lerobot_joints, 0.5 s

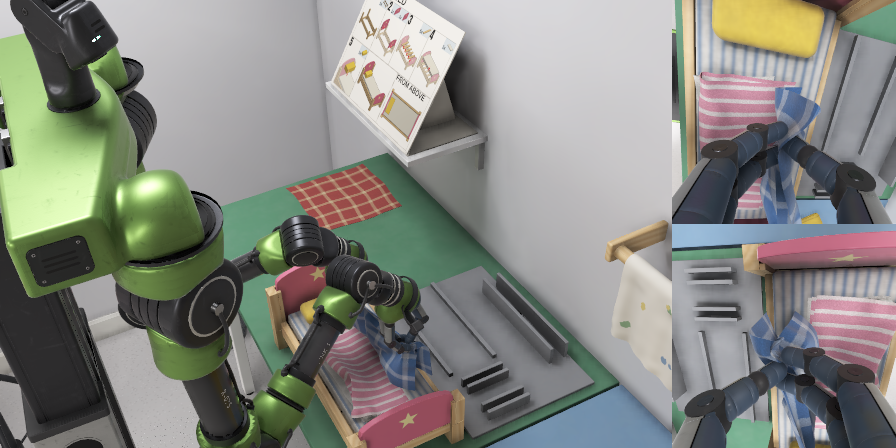R joints -29 -2 121 -18 -74 -159, 481 -44 199, 14 1 -99, -98 -10 -14, 0, tips 0 -6 142, 12 6 145, -12 -2 144. L joints -26 -10 128 -24 -76 -151, 444 103 194, 15 1 -99, 98 11 15, 0, tips 0 7 146, 12 -5 148, -12 -4 147. Torso joints 678. Base. Camera 23 -978 1292, 27 75 -61, 91 -40 -8
{"right_j1.pos": -29.1, "right_j2.pos": -2.0, "right_j3.pos": 121.2, "right_j4.pos": -17.7, "right_j5.pos": -74.2, "right_j6.pos": -159.2, "right_grip.pos": 0, "right_thumb_x.pos": 0.0, "right_thumb_y.pos": -6.2, "right_thumb_z.pos": 142.0, "right_index_x.pos": 11.5, "right_index_y.pos": 6.1, "right_index_z.pos": 145.0, "right_middle_x.pos": -11.5, "right_middle_y.pos": -2.1, "right_middle_z.pos": 144.0, "left_j1.pos": -26.2, "left_j2.pos": -10.2, "left_j3.pos": 128.4, "left_j4.pos": -24.4, "left_j5.pos": -75.7, "left_j6.pos": -150.7, "left_grip.pos": 0, "left_thumb_x.pos": 0.0, "left_thumb_y.pos": 6.9, "left_thumb_z.pos": 145.9, "left_index_x.pos": 11.5, "left_index_y.pos": -5.2, "left_index_z.pos": 147.8, "left_middle_x.pos": -11.5, "left_middle_y.pos": -4.4, "left_middle_z.pos": 147.0, "t1.pos": 678.2, "forward.pos": 0.0, "left.pos": 0.0, "turn_left.pos": 0.0}

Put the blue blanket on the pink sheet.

{"right_j1.pos": -33.4, "right_j2.pos": -10.6, "right_j3.pos": 124.1, "right_j4.pos": -25.9, "right_j5.pos": -64.8, "right_j6.pos": -150.7, "right_grip.pos": 0, "right_thumb_x.pos": 0.0, "right_thumb_y.pos": 8.2, "right_thumb_z.pos": 134.4, "right_index_x.pos": 11.5, "right_index_y.pos": -7.3, "right_index_z.pos": 137.9, "right_middle_x.pos": -11.5, "right_middle_y.pos": -13.8, "right_middle_z.pos": 137.3, "left_j1.pos": -30.7, "left_j2.pos": -17.7, "left_j3.pos": 129.6, "left_j4.pos": -31.4, "left_j5.pos": -65.8, "left_j6.pos": -143.9, "left_grip.pos": 0, "left_thumb_x.pos": 0.0, "left_thumb_y.pos": -18.5, "left_thumb_z.pos": 130.9, "left_index_x.pos": 11.5, "left_index_y.pos": 16.0, "left_index_z.pos": 136.5, "left_middle_x.pos": -11.5, "left_middle_y.pos": 14.6, "left_middle_z.pos": 137.1, "t1.pos": 678.3, "forward.pos": -0.1, "left.pos": 0.2, "turn_left.pos": 0.0}
